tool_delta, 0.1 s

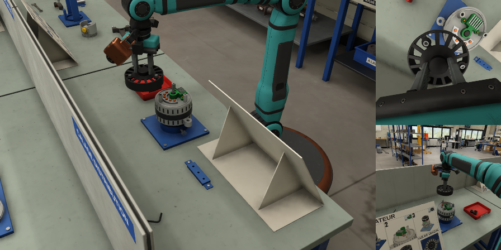R -152 636 1129, 0 100 0, 97 0 -23, 39. Base. Camera 894, 0 61 79, 100 1 0

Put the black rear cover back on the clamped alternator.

R515544505500500500490 B500500500
